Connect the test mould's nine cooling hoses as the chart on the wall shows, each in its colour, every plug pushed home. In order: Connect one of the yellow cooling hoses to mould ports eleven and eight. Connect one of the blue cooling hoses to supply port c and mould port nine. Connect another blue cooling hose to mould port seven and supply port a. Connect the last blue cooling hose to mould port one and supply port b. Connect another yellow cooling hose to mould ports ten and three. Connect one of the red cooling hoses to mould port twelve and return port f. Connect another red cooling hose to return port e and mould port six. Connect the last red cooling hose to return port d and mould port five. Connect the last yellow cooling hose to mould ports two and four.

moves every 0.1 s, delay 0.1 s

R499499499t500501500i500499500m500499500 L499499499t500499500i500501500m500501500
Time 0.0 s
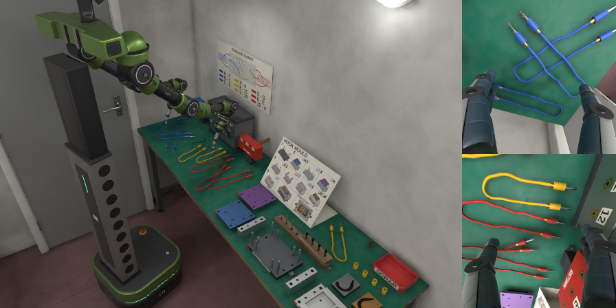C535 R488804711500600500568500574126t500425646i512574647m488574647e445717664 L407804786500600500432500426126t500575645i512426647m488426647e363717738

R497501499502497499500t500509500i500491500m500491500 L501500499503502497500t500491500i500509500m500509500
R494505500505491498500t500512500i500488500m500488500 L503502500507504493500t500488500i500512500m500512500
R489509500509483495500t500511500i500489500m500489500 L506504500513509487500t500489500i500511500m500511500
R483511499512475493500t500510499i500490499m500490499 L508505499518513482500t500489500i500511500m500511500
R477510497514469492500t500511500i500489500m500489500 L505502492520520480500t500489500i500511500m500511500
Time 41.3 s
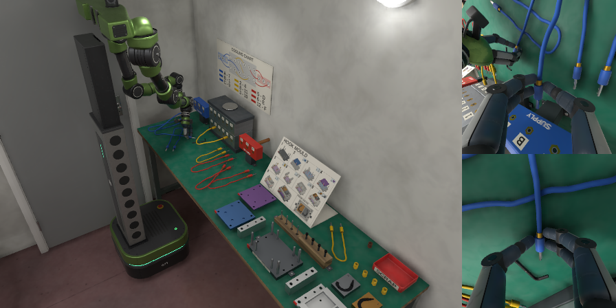C535 R429831772508600499520500598015t500484644i512515645m488517646e411729718 L418807816528580446473560575008t500514644i512489646m488487646e349744770

Rt500517492i500489496m500485494
Rt500518491i500486495m500485493
Rt500516493i500487496m500485494
hold
hold
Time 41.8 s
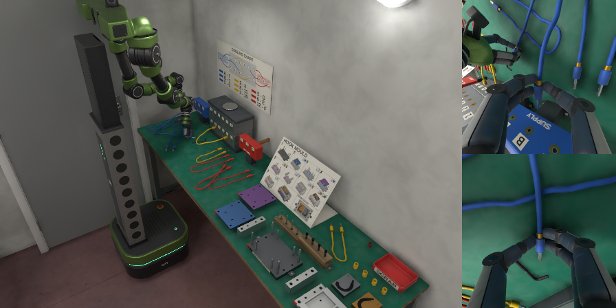C535 R429831772508600499521500598009t500488642i512513644m488514645e411729718 L419807816528580446473560575008t500514644i512489646m488487646e349744770

R502491496500499500500t500524486i500481491m500478490 Lt500473484i500522488m500524488
R505482495501498500500t500527484i500478490m500476489 Lt500470482i500525487m500527487
R509470494505493498500t500527483i500477489m500475488 Lt500470481m500527486
R511463492510488496500t500527484 Li500526486
R512459490514483495500
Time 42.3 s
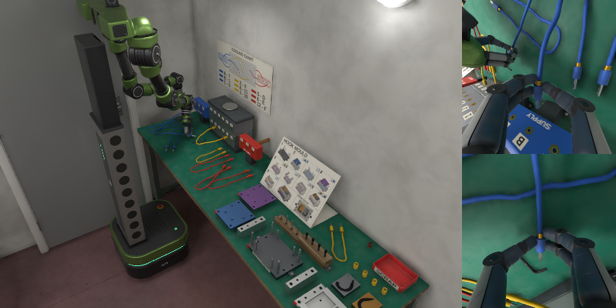C535 R431826771509600501517497598008t500489642i512513645m488514646e411732713 L419807817528580446473560575007t500512643i512489646m488487646e349744770

R513459489513480494500
R514461489511479494500 L500498498
R515464489508478494500 L504497494503498502500
R518466489505478494500 L509496489507497504500
R530472484498476495500 L516494480514494507500
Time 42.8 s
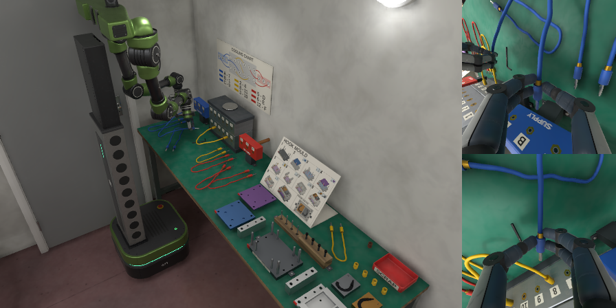C535 R436811768513597519491482598007t500489642i512513645m488514646e406741693 L419807816527580447472559575007t500512643i512489646m488487646e349744770

R545478477491475496500 L522492472519492509500
R559487470488474497500 L527490466523490511500
R564495467489473498500 L531489463525489512500
R559512469494472498500 L533489466524489512500
R548528475498471498500 L533490473521491510500
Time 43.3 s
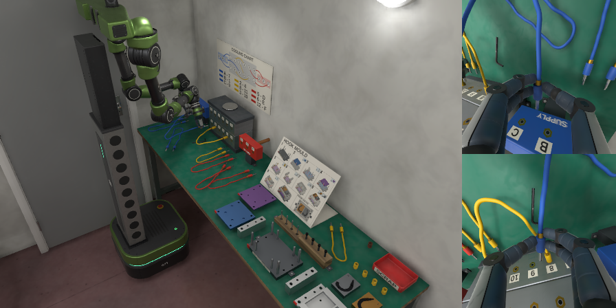C535 R454805760510598514458491591007t500490642i512513645m488515646e408742688 L428805806520594472457534584007t500512643i512489646m488487646e348744765

R537531485500476498500 L528493485515494507500
R527525496501483498500 L522495495
R518514502 L514497501
hold
hold
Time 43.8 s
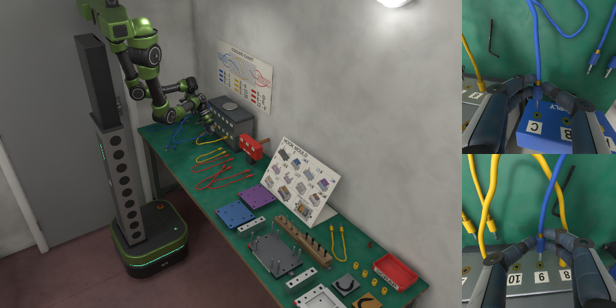C535 R467814756508598516437493577007t500490642i512513645m488515646e410742686 L437803802514598490449516584007t500512643i512489646m488487646e356743766

hold
hold
hold
hold
R502499502500501501500 L503500502499500502500
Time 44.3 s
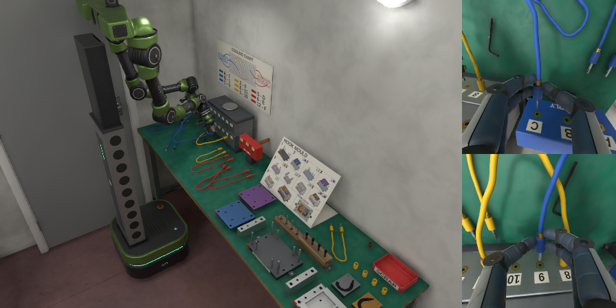C535 R468815756508598516436493577007t500490642i512513645m488515646e410742686 L438802802514598489449516584007t500512643i512489646m488487646e356743766

R505498505499503502500 L505499504498500504500
R508498507 L508499506497501505500
R509498507498503502500 L509499506497501506500
R509498506499502502500 L509498506
R507499505 L508498505
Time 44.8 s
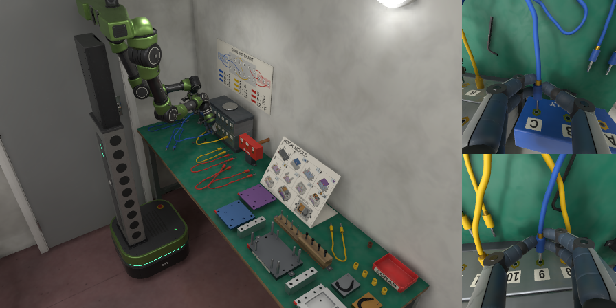C535 R470814758507599515439492579007t500490642i512514645m488515646e412741689 L440803804509599487449516584007t500512643i512489646m488487646e361742768

R506499504 L507498505
R505499503 L507499504
R504499502
hold
hold
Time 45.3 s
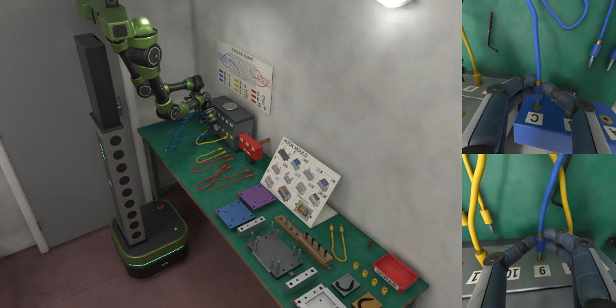C535 R472814759506599515439492579007t500490642i512514645m488515646e414740693 L443802806507599486449516584007t500512643i512489646m488486646e366740770

hold
hold
hold
hold
R503499502 L503499502499500501500
R507498504 L506499505
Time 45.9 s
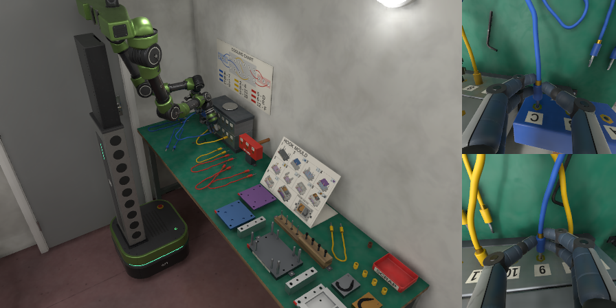C535 R473814760506599515439492579007t500490642i512514645m488515646e415740693 L443802806507599486449516584007t500512643i512489646m488486646e366740770

R510498507 L510498507
R512498507 L512498508
R514498509 L515498509
R516498510 L517498511
R517499511500501499500 L519498512
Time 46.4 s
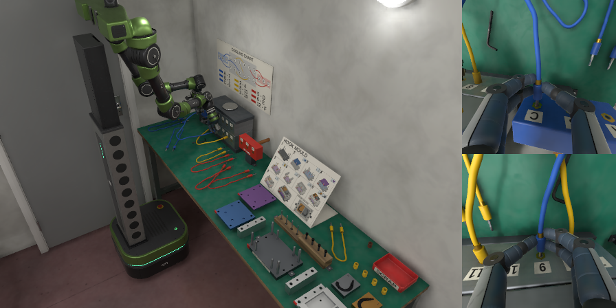C535 R474814761505599514439492579007t500490642i512514645m488515646e417739696 L444802807505599485448516584007t500512642i512488646m488486646e370739772

R516499511 L519498512
R515498510 L519498512
hold
R513497509
hold
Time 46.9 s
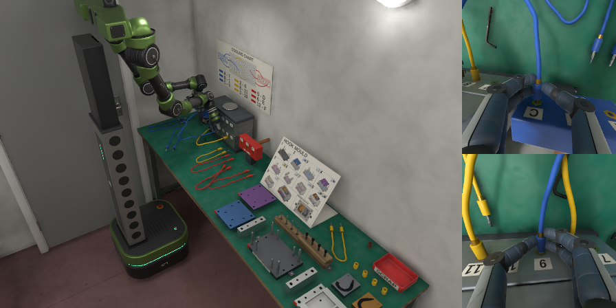C535 R477815762505599513440493579007t500490642i512514645m488515646e419737699 L446803808505599484448516584007t500511642i512488646m488486647e373738773

L514496508
hold
hold
R506497504
hold
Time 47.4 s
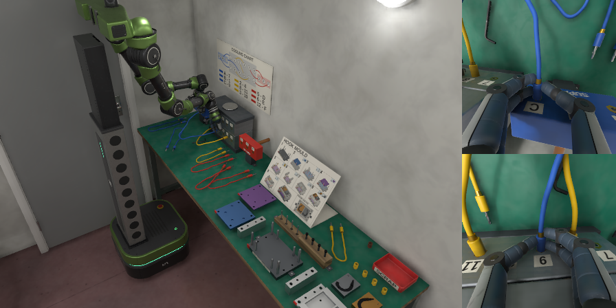C535 R478815763505599513440493579007t500490642i512514645m488515646e420737699 L448803809505599485448516584007t500511642i512488646m488486647e374737773

R504498503 L505497502
R502498501 L502498501
R499498499 L499498499
R497499497 L497499498
L496499497
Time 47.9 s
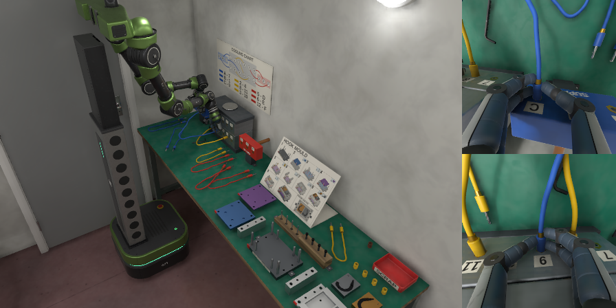C535 R478815763506599513440493580007t500490642i512514645m488515646e419737699 L448803809506599485448516584007t500511642i512488646m488486647e373738773

R497499497
hold
L497499498
hold
hold
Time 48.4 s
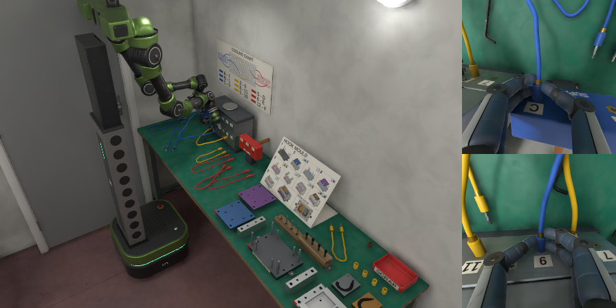C535 R478815763506599514440493580007t500490642i512514645m488515646e418738697 L448803809507599485449516584007t500511642i512488646m488486647e372738772

L499498498500500500500
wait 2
L498499498
Rt500525486i500477489 Lt500473484i500525486m500527486
Rt500514493i500485494m500483493 Lt500483492i500515492m500517492
Rt500497501i500499499m500498498 Lt500501500i500499498m500502498
Rt500488503i500507501m500506500 Lt500511503i500490500m500493500
Rt500486504i500508501m500507500 Lt500512503i500490500m500492500
R498499498t500488503i500508501m500507501 Lt500511503i500491501m500492500
Rt500496501i500504500m500503500 Lt500504501i500496501m500496500
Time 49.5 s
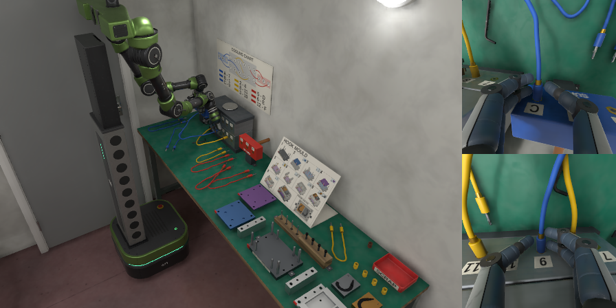C535 R477814762506599514440493580022t500481644i512519646m488520646e418738697 L447803809507599485449516584021t500520645i512481646m488481646e371738772

Ri500501500m500501500 Li500499500m500499500
Lm500501500
Lt500499500
hold
hold
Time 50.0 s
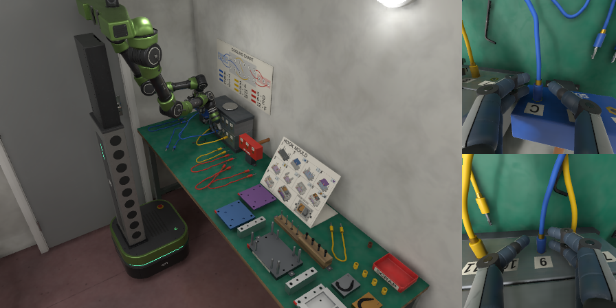C535 R477814762506599514440493580029t500476646i512522646m488523646e418738697 L448803809507599485449516584029t500524646i512478646m488478646e372738772

R498497498 L498497499
R494489496 L495493497
R488480491 L492487496
R479473482501500501500 L488480494
R472471471503501502500 L485473493501500499500
